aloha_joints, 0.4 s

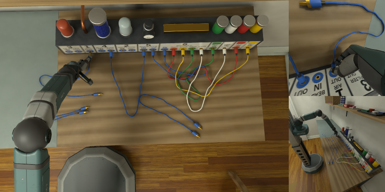R joints 5 65 81 3 -132, 736 -94 47, 72 -51 -48, -10 60 -79, 4, tips 15 34 124, 16 59 125, 7 45 63. Torso joints 784. Base. Camera 385 -340 1276, 13 -1 -99, -3 -100 1
[0.087, 1.134, 1.418, 0.052, -2.308, 0.04, 0.015, 0.034, 0.124, 0.016, 0.059, 0.125, 0.007, 0.045, 0.063, 0.784, 0.000, 0.000, 0.000]

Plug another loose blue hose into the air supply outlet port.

[0.091, 1.156, 1.332, 0.167, -2.344, 0.00, 0.016, 0.047, 0.120, 0.018, 0.046, 0.120, 0.007, 0.045, 0.063, 0.784, 0.000, 0.000, 0.000]
